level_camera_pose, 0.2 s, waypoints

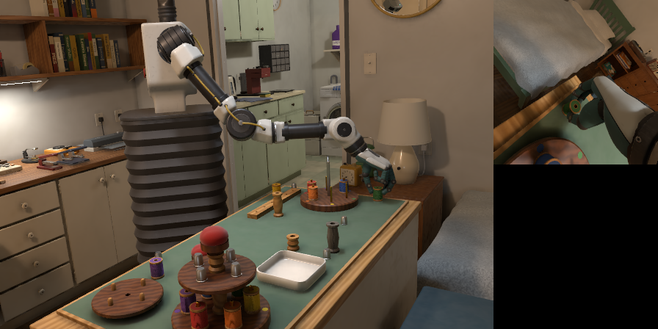R 377 435 1339, 0 100 0, 98 0 -20, 22, tips 15 28 124, 24 66 125, 6 65 125, -9 40 59, -21 39 54. Base. Camera 479, -2 24 97, 100 7 0
R594609585500600500598500480022t500500500i500500500m500500500r500500500l500500500 B500500500

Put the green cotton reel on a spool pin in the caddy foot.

R594609585500600500598500480008t501509498i499495499m500495498r500501498l500501498
